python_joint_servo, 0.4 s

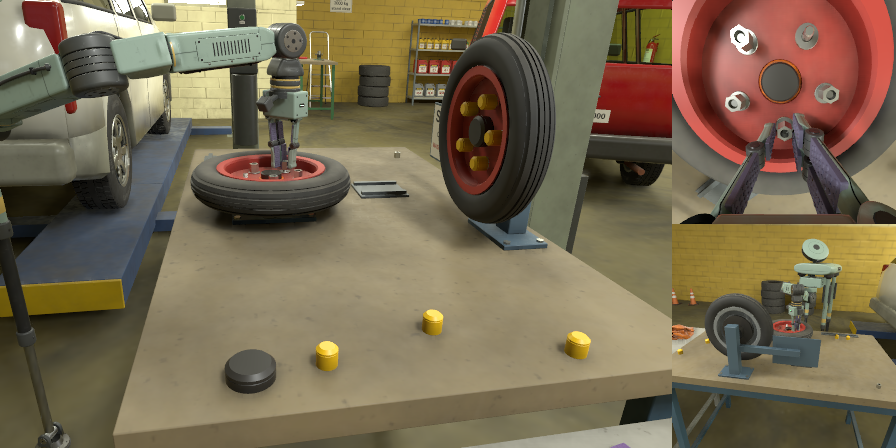R joints 18 109 -94 59 -71 97 154, 851 136 101, 0 0 -100, -92 38 0, 22. Torso joints 620. Base. Camera 1093 -909 357, -11 93 -35, 99 13 3
arm.servo_j([0.317, 1.906, -1.643, 1.027, -1.246, 1.685, 2.681])
arm.gripper.move(0.022)
torso.move(0.620)
base.move(0.000, 0.000, 0.000)

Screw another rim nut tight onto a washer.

arm.servo_j([0.320, 1.899, -1.629, 1.032, -1.260, 1.691, 2.490])
arm.gripper.move(0.025)
